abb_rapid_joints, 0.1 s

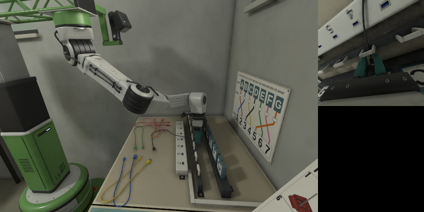R joints 35 62 -102 85 57 -83 74, 879 20 39, 2 -14 -99, 30 95 -13, 22. Torso joints 505. Base. Camera 751 -680 514, -10 93 -36, 99 9 -6
MoveAbsJ [35.4,61.8,-101.7,84.9,56.9,-83.5,73.6], vmax, fine, tool0;
g_MoveTo 22.4;
Set_torso [505.4];
Set_base [0.0,0.0,0.0];

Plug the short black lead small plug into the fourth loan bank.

g_MoveTo 0.4;
